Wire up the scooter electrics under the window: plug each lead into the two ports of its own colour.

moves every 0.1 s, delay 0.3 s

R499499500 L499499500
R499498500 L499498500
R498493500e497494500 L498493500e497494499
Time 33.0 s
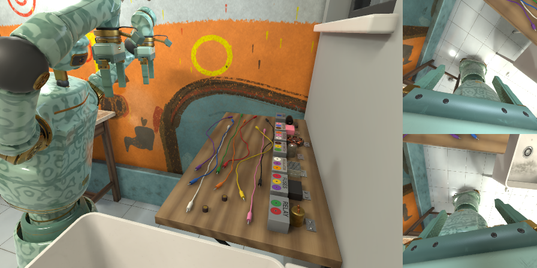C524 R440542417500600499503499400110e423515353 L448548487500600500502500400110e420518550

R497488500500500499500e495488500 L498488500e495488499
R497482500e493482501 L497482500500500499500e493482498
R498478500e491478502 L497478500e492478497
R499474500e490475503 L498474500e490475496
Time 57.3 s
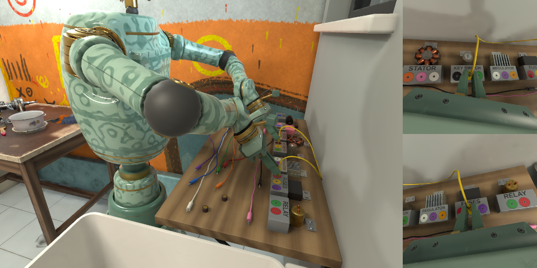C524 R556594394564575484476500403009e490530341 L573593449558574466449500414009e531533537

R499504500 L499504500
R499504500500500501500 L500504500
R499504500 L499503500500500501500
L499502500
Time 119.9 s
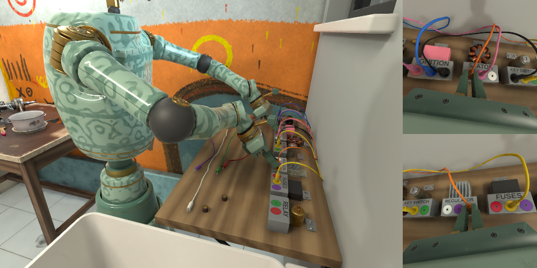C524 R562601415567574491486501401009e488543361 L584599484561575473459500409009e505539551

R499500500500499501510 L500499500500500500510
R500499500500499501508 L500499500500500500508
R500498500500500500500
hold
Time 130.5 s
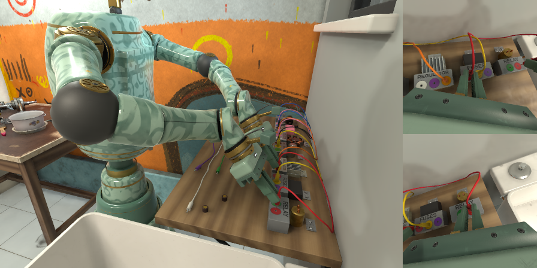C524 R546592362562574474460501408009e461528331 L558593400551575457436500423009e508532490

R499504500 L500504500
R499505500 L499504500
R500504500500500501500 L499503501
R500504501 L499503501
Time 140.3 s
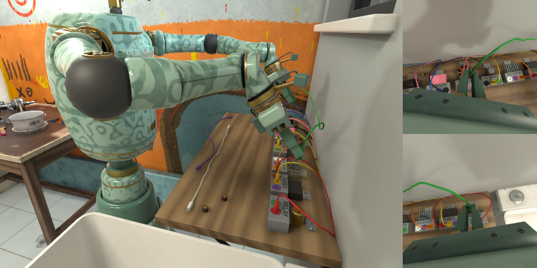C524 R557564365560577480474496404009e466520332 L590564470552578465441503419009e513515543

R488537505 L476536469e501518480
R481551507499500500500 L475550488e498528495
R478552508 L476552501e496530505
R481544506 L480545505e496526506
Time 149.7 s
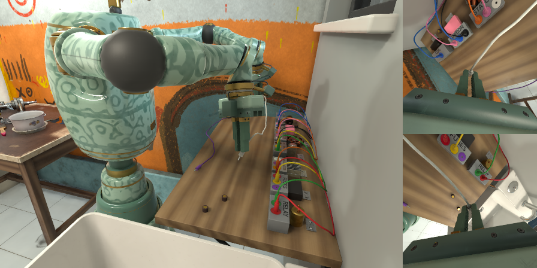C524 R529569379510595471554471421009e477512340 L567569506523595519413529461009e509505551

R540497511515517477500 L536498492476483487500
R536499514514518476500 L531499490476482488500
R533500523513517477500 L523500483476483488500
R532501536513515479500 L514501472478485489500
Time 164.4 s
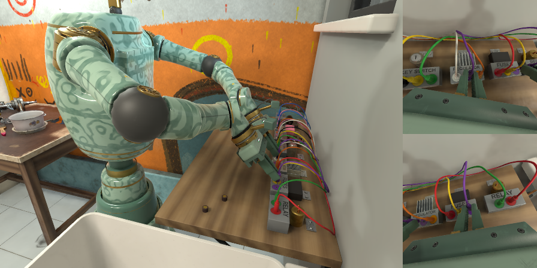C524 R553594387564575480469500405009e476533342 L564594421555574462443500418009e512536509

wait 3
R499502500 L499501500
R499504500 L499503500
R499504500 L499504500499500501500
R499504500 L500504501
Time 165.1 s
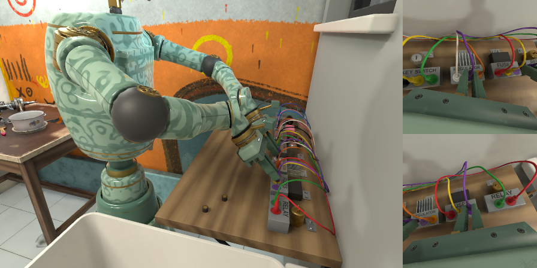C524 R554593387563575480469500405009e476533342 L565594421555574462443500418009e512536509

R500504500 L500505501500500500500
R500505500 L499506500501500500500
R500508500 L499508500501500501500
R499510500500500501500 L499510501
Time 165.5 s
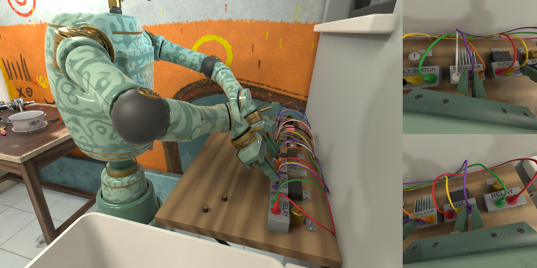C524 R553595386563575480469500405009e476534342 L565596421554575461443499418009e512537509

R499512500500500503500 L499513501501500502500
R499515500 L499514501502500503500
R499516500501500503500 L499515501
R499516500 L499516501502500503500
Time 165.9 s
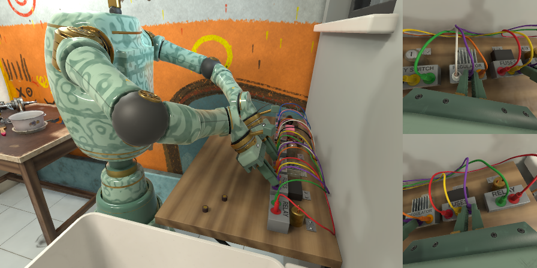C524 R553598387564574480469501405009e476535343 L565599421554575462443499418009e511538508

R499516500502500505500
L499516501503500504500
hold
hold
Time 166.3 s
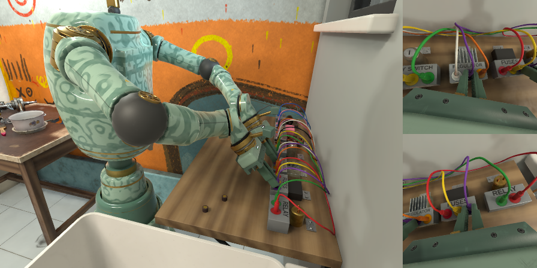C524 R553599387564574479469500405009e477536344 L565600421555574462443499418009e511539507

R499510499501500503500 L499510500502500502500
R500504499501500501500 L499504500501500501500
R500501500 L499501500500500501500
R500500500500500500510 L500499500500500500510
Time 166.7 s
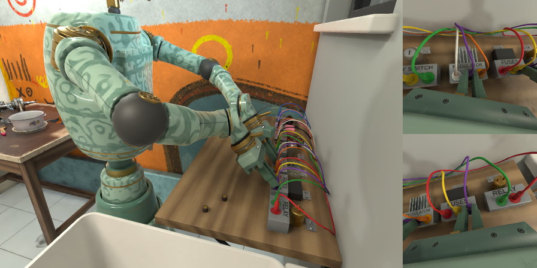C524 R553599387564574479469500405009e477537344 L565600421555575462443499418009e511539507

R500499500500500500509 L500499500500500500509
hold
R500499500 L499499500
R499498500 L498498501
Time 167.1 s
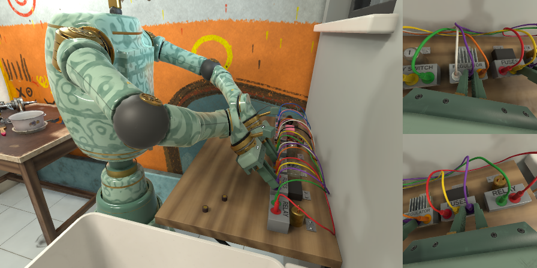C524 R553599387564574479469500405019e476537343 L565600421555574462443500418019e511540508

R494493502 L494493504
R487485504e497492495 L489485508e505490513
R479474508e495487491 L482473513
R473464509e493485490 L477462517
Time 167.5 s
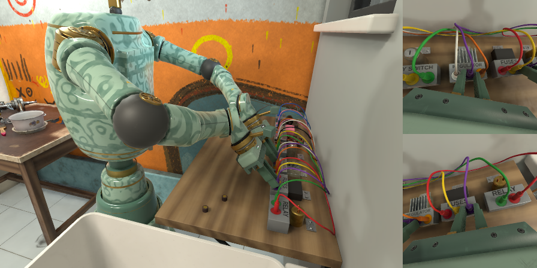C524 R553598386563574479469500405018e476536343 L564599421555574462443499418018e511539508

R471455510e494482490 L475453517
R472448509500500500540e496478492 L476446516500500500540
R476449508500500500540e498477494 L480448514500500500540
R481454507500500500539e501477498 L484452511500500501529
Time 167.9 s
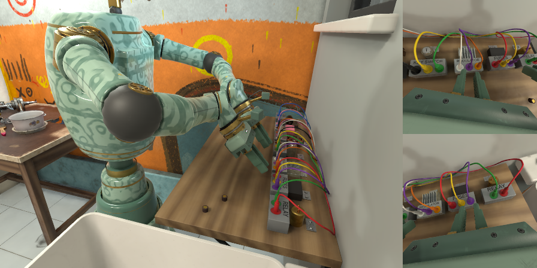C524 R544586390564574479469500405018e474532340 L556586427555574462443499418018e514533517

R487465505 L488464508
R492477503 L492476505
R496489501 L497488503
R498496500 L499496501
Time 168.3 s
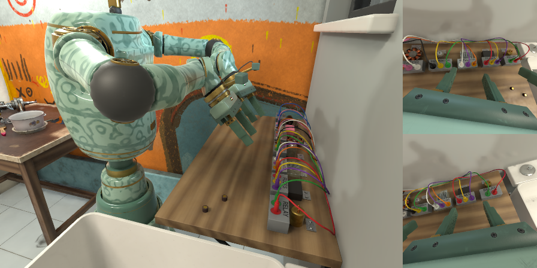C524 R534565393564574480469501405060e473522337 L548565433555574461443499418059e516520526

hold
hold
hold
hold
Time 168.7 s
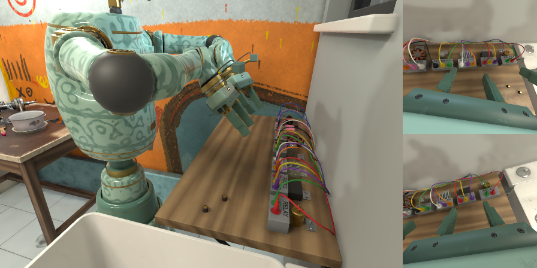C524 R533561393564574480469500405060e473519337 L547561434554575461443499418059e516516527

hold
L499500500
hold
hold
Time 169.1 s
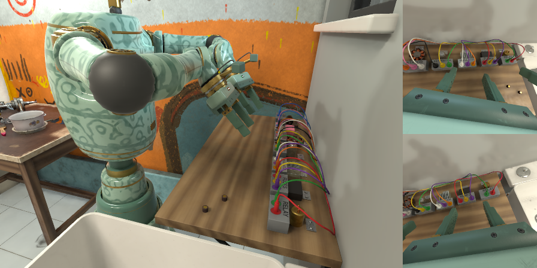C524 R533561393564574480469500405060e473519337 L547561434554575461443499418059e516516527

hold
hold
hold
hold
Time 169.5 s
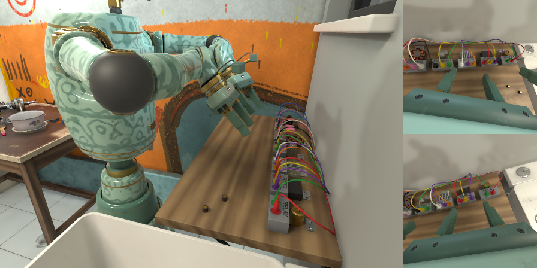C524 R533561393564574479469500405060e473519337 L546561433554575461443499418059e516516527

done
